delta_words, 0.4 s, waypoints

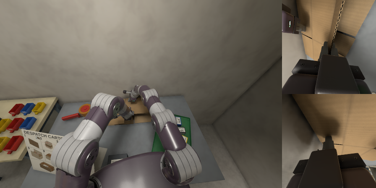R -112 791 652, -40 89 22, 8 27 -96, 0. L -102 753 476, -5 86 50, 7 51 -86, 12. Base. Camera 821, 0 73 68, 100 0 0

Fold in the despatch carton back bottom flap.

R down 2 near 4 tipnear 1 open 1 L up 2 tipaway 0 close 12 B500500500
